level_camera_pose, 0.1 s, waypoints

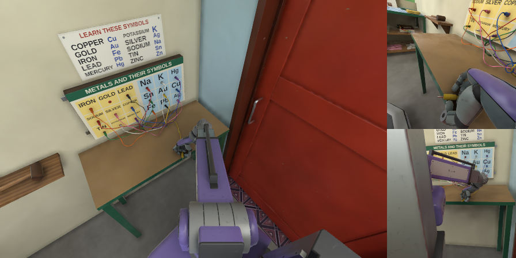R -66 858 559, -6 91 -42, -96 7 28, 10, tips 18 27 104, 18 67 103, 6 36 87, -8 31 78, -18 32 70. Base. Camera 855, 0 74 67, 100 0 0
R484715390494591458404507528010t500500500i500500500m500500500r500500500l500500500 B500500500

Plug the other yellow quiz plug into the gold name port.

R484715390495591459404507528003t500505500i499497502l500500501
